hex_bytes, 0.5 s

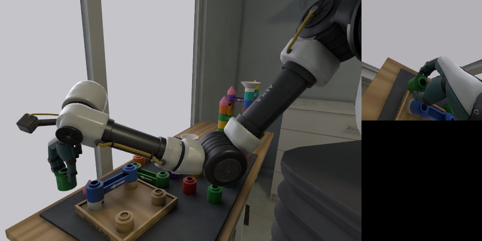R -283 278 473, 0 100 0, -80 0 60, 36, tips 15 21 124, 24 72 126, 6 72 125, -9 40 58, -21 39 53. Base. Camera 410, 1 27 96, 100 -2 0

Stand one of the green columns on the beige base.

7003747918008052B2C9B80381E8017FF7FF8077F58008017F48097FB7FA8117EF800800800
